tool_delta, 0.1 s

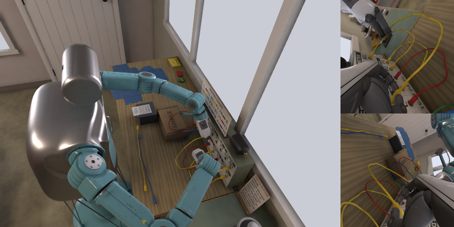R 175 886 516, 34 93 12, -35 0 94, 2, tips 17 34 106, 18 57 107, 7 45 63. L 206 899 681, 23 94 25, -33 -17 93, 2, tips 17 -34 106, 19 -57 107, 6 -45 63. Base. Camera 1800, 2 73 69, 100 -3 0

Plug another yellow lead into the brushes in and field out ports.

R500500500500500500498t501505498i501495497m500500500 L498501500499499501499t501495498i501505498m500501500
